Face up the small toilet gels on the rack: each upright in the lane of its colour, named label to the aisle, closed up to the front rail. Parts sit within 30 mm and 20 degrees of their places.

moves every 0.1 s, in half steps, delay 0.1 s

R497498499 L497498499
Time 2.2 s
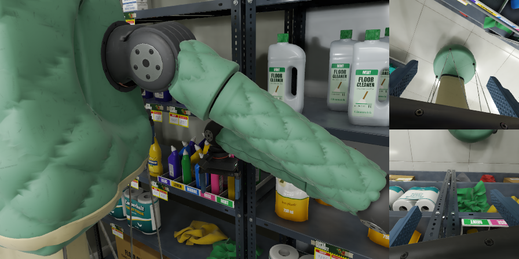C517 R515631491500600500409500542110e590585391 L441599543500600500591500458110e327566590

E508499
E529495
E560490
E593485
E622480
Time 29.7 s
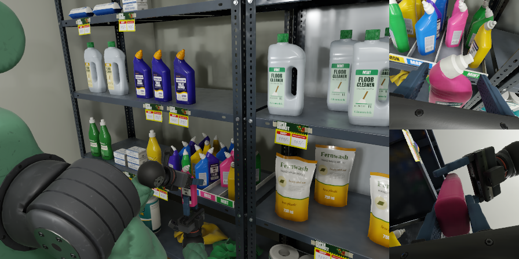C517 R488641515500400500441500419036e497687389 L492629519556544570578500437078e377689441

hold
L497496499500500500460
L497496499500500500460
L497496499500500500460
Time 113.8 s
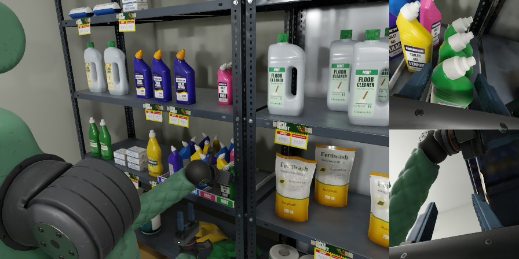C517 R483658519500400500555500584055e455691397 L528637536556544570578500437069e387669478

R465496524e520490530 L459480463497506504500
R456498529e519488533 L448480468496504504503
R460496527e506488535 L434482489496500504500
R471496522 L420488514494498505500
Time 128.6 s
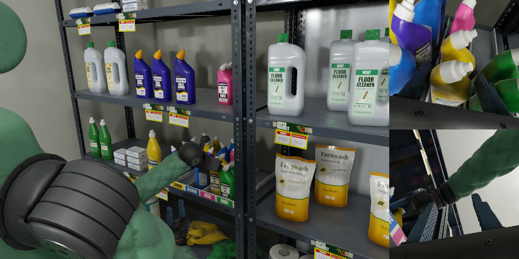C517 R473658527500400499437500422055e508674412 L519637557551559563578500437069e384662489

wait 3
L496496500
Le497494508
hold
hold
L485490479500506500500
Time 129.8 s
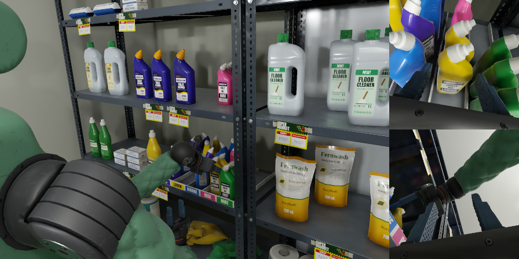C517 R473657527500400499437500422055e508674412 L512635550554559560575500433069e378664489

L418492510496500502500
L409496528496498502500e432502516
L405498542497496504500
L404500553497496504500
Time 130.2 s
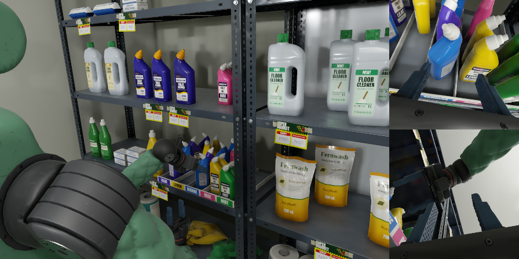C517 R473658527500400499437500422055e508674412 L494634554552562559575500434072e365666490

L406504559495496503500
L407506565
L411506568497498504500
L419506566497498504500
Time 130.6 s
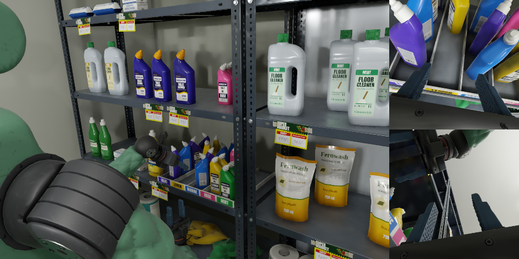C517 R472657527500400499437500422055e508674412 L474635567549564558577500436072e350665493

L429506559497498504500
L445506546
L463502532498498501500
L483500515
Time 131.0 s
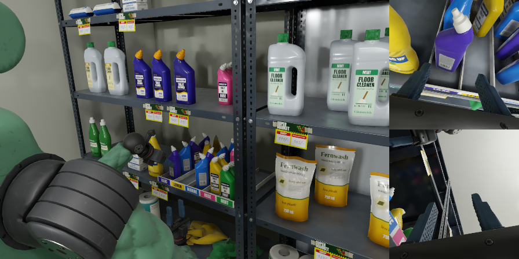C517 R472658527500400499437500422055e508674412 L461637579548566558577500436072e339663496

hold
hold
L501496497
hold
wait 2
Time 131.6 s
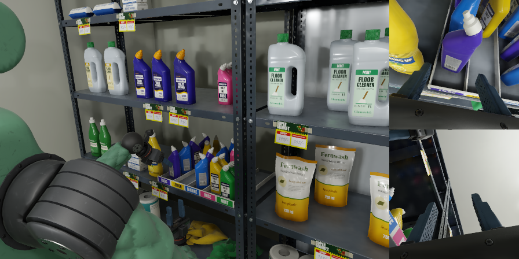C517 R472657527500400499437500422055e508674412 L459637580547567558578500437072e337662496

L503496496
hold
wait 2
L513498513504500498500
L527500531505500497500
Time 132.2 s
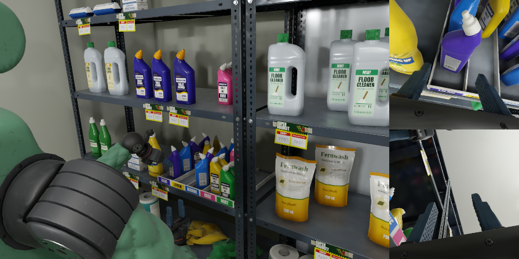C517 R472658527500400499437500422055e508674412 L460637580547567558578500437072e337662496

L540502547509500495500
L547500553510500493500
L544502547508500494500e539486514
L535500538506500495500e531486513
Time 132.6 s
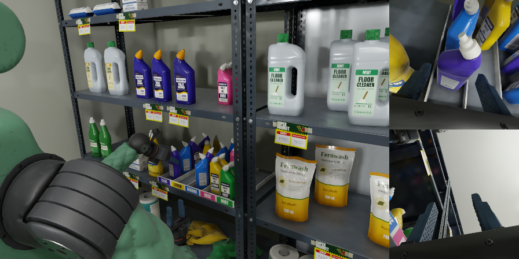C517 R472658527500400499437500422055e508674412 L466638588549563560578500437072e344661498

L520498521
L507498505
hold
L499496498502498499460
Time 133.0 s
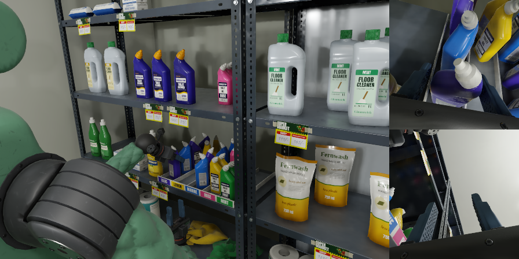C517 R472658527500400499437500422055e508674412 L472639595551559562578500437072e347659500

L499496498502498499460
L501498497500500500460
L501498497500500500460
L501498497500500500490
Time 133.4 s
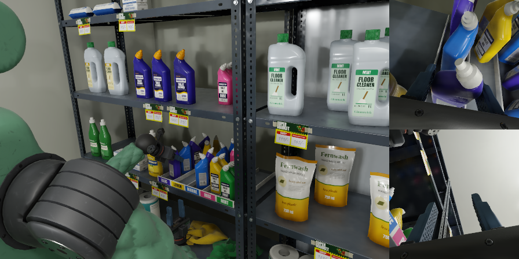C517 R472657527500400499437500422055e508674412 L472639595551559563578500437057e347659500

L501498497500500500490
R501496497500504500500 L498496496500500500490
R501496497500524500500 L491486491
R501496497500540500500 L483472480
